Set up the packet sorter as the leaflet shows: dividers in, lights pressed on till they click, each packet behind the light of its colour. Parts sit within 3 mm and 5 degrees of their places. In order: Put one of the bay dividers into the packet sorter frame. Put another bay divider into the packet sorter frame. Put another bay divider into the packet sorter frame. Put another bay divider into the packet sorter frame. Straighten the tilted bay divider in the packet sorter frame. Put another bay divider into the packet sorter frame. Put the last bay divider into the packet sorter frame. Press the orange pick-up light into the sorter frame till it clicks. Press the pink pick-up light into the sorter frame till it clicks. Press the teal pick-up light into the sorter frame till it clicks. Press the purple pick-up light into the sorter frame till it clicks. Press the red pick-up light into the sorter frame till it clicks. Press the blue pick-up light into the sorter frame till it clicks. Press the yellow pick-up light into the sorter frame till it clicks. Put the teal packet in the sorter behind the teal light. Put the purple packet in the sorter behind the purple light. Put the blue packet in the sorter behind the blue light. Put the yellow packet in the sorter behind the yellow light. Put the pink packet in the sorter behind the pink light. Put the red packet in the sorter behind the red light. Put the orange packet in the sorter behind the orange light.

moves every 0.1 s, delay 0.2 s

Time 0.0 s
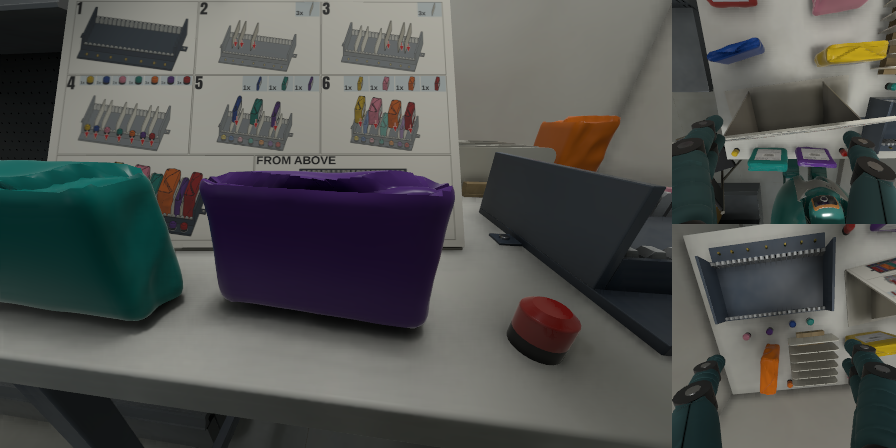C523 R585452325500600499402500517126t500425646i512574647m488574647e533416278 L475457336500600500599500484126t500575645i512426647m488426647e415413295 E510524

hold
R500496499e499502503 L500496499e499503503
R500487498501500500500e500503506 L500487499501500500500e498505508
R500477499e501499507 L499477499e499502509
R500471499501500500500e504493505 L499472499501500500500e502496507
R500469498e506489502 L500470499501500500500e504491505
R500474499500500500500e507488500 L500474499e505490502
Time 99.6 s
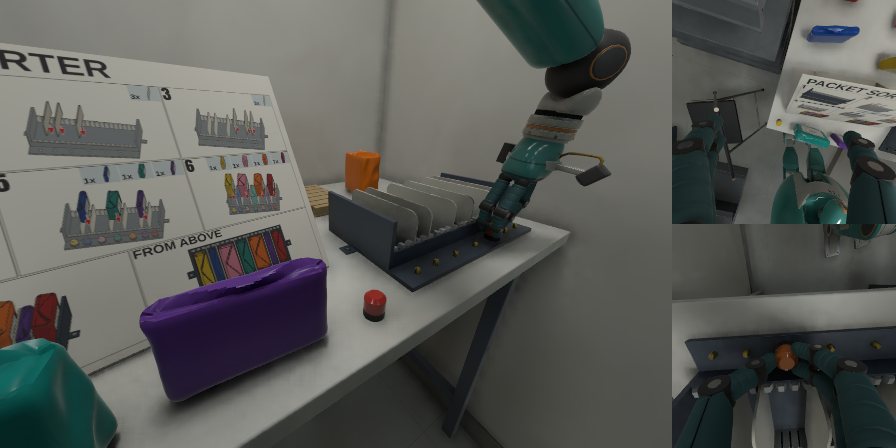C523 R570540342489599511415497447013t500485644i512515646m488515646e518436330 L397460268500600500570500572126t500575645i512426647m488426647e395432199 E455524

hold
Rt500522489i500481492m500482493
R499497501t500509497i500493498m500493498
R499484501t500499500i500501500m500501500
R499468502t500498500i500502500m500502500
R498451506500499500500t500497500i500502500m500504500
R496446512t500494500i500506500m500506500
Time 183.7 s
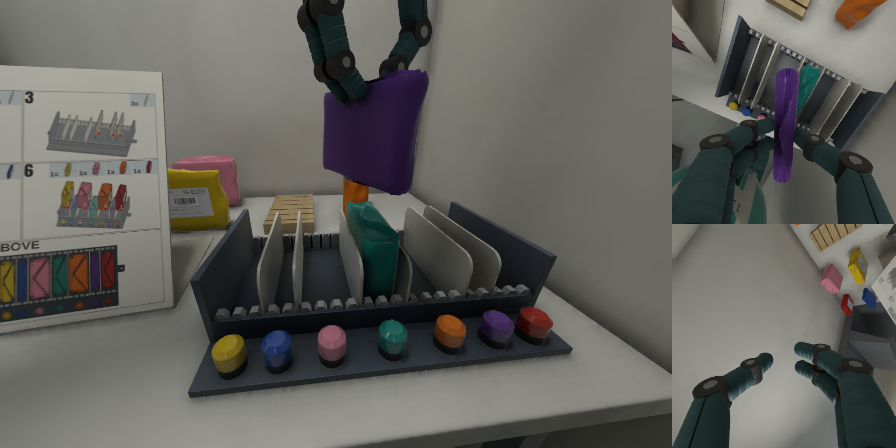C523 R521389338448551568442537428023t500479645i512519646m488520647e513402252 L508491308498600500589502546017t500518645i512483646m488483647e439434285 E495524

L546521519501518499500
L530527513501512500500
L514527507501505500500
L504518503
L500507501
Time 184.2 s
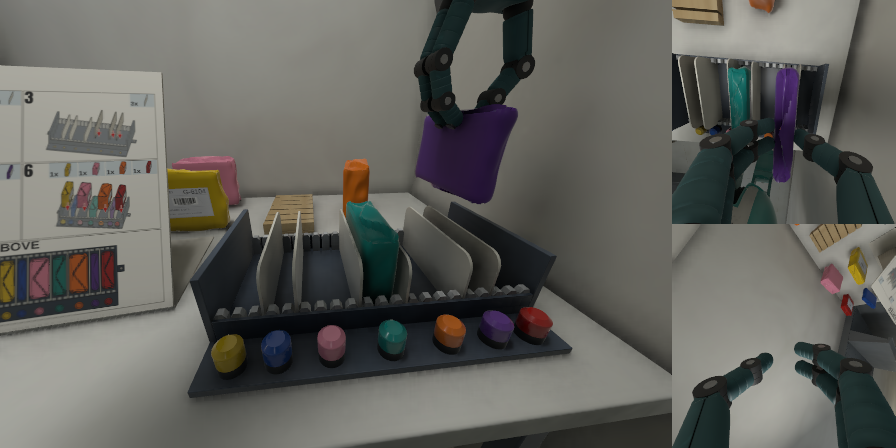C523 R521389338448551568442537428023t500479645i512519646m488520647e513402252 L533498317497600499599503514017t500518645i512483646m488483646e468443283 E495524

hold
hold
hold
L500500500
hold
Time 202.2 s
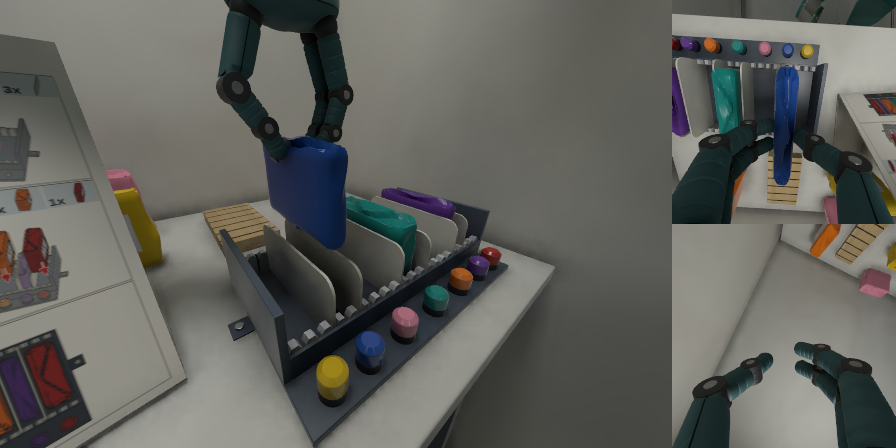C523 R521389338448551568442537428023t500479645i512519646m488520647e513402252 L489503306501600502421502438017t500518645i512483646m488483646e417449285 E495524

L499509504
L500506501
L500510500
L500517500
L500522500
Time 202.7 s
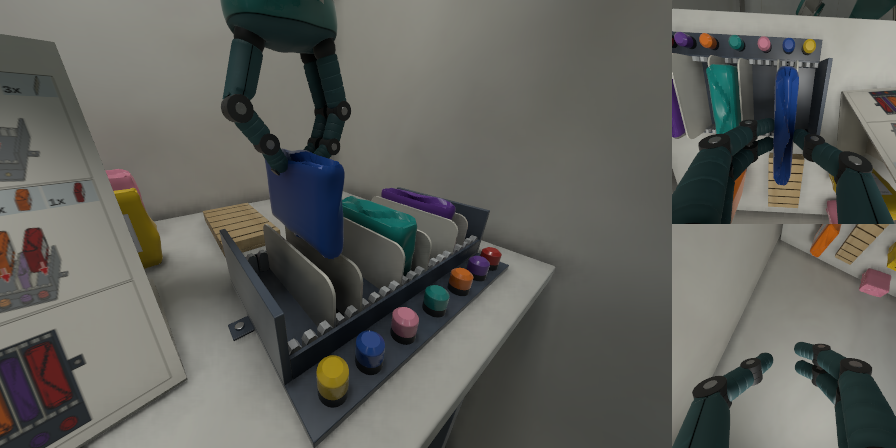C523 R521389338448551568442537428023t500479645i512519646m488520647e513402252 L489507308501600502421502439017t500518645i512483646m488483646e417451285 E495524

L500524499
L500523500
L500519501
L498514504
L496510505
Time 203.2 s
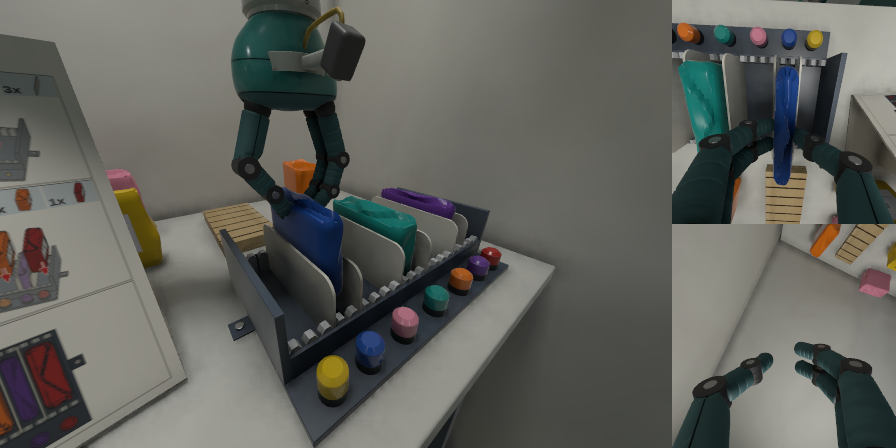C523 R521389338448551568442537428023t500479645i512519646m488520647e513402252 L489519308501600502421502439017t500518645i512483646m488483646e416457286 E495524

L496505505
L497502503
L498500502
hold
hold
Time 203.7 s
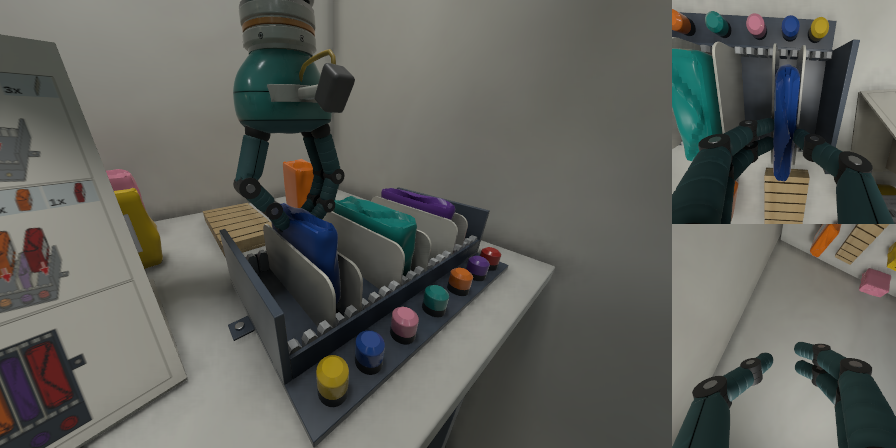C523 R521389338448551568442537428023t500479645i512519646m488520647e513402252 L487523309501600502421502439017t500518645i512483646m488483646e416460286 E495524

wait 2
L503503496501500501500
L506507491502500502500
L505507492502500502500
L503505497
L501504499
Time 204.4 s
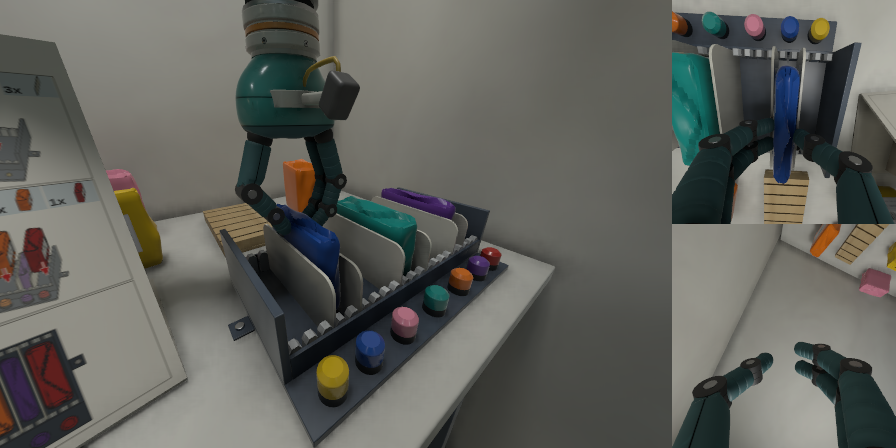C523 R521389338448551568442537428023t500479645i512519646m488520647e513402252 L488524308500600503421501439017t500518645i512483646m488483646e417460286 E495524

L500504499
hold
hold
hold
Li500512496
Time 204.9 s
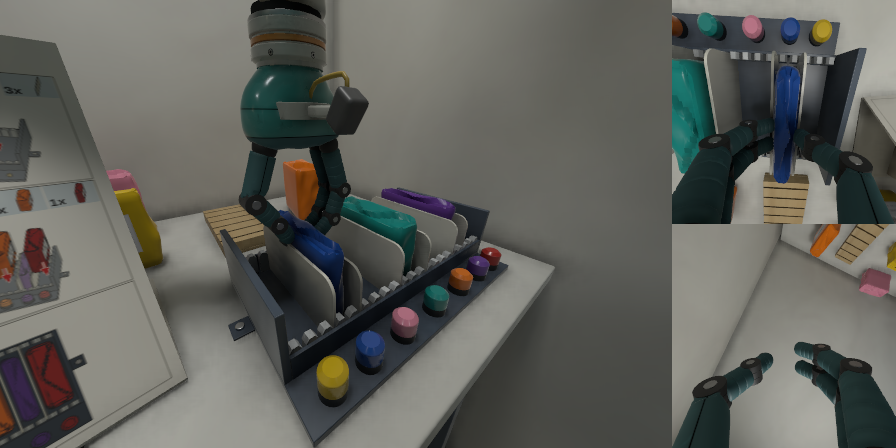C523 R521389338448551568442537428023t500479645i512519646m488520647e513402252 L489526307499600504421502439017t500518645i512483645m488483646e417461287 E495524

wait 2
Lt500492497i500506499m500507498
L500502500t500501500i500501500m500501500
Lt500501500i500499500m500498500
Lt500502500i500497500m500497500
Li500496500m500497500
Lm500497500
hold
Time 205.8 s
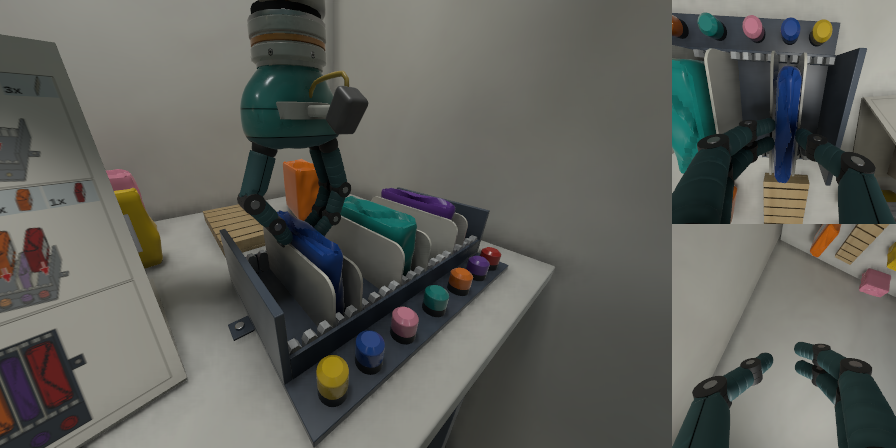C523 R521389338448551568442537428023t500479645i512519646m488520647e513402252 L489526307499600504421502439021t500521645i512483645m488482646e417461287 E495524

Li500497501m500497501
hold
hold
hold
L494488505500497500500t500508500i500488502m500488501
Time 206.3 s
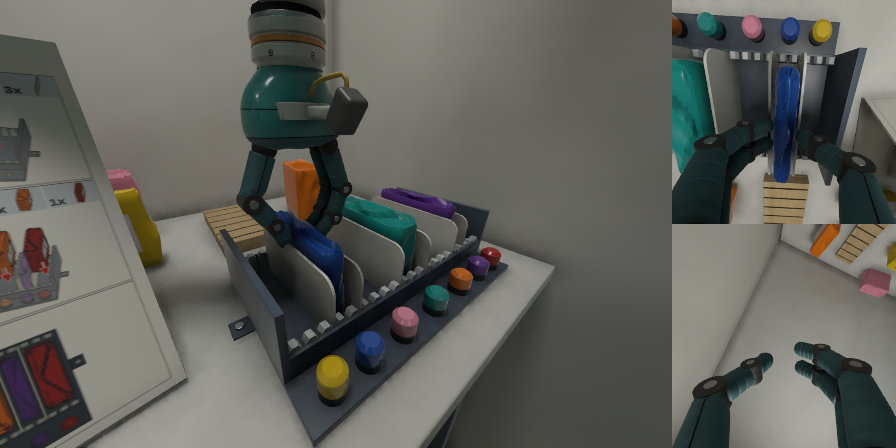C523 R521389338448551568442537428023t500479645i512519646m488520647e513402252 L489526307499600504421502439024t500521645i512481645m488480646e417461287 E495524

L486476512500492500500t500512500i500481502m500486500
L473471524499485499500t500511500i500487501m500490500
L462475533499479499500i500495500
L452480534499472499500
L446485528500466499500i500501500
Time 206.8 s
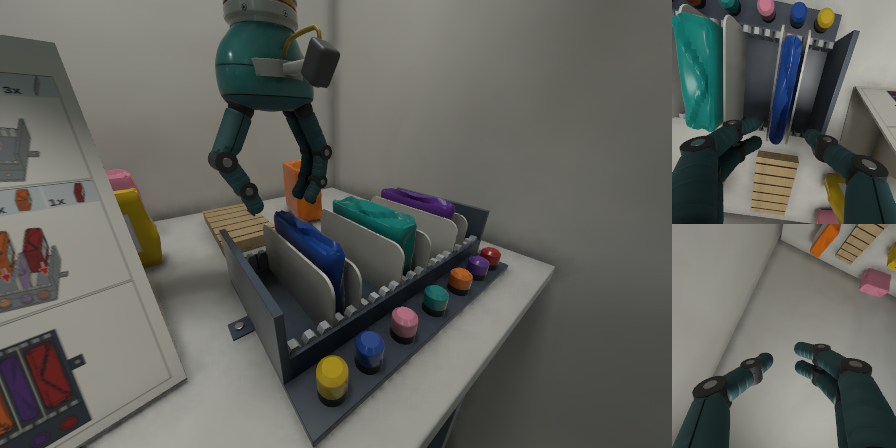C523 R521389338448551568442537428023t500479645i512519646m488520647e513402252 L480517314499600503432502427049t500533645i512465647m488467647e413457285 E495524

L441492519500461499500e467492481
L439496512499458499500e465493478
L437498503499457499500e464494474
L437498495499458499500
L439494487500459500500t500501500
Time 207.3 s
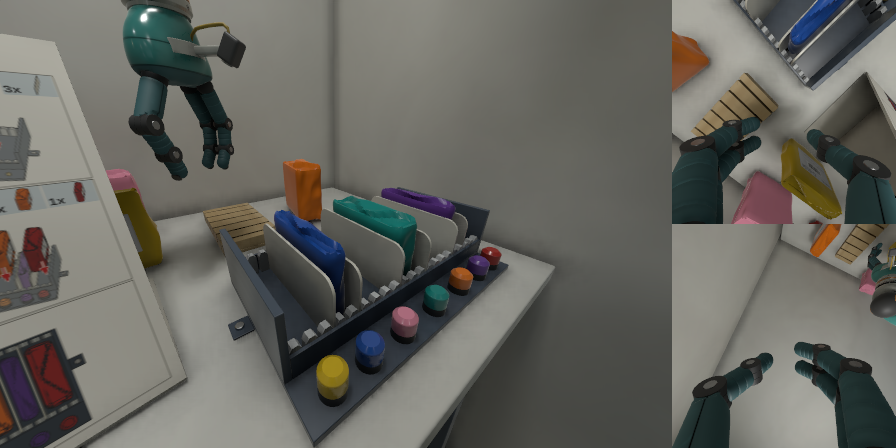C523 R521389338448551568442537428023t500479645i512519646m488520647e513402252 L450511325500600501494501400050t500534645i512466647m488467647e397452276 E495524

L443495480499462500500
L455497481499470500500
L469501486499479500500
L484503493499489500500
L495502498
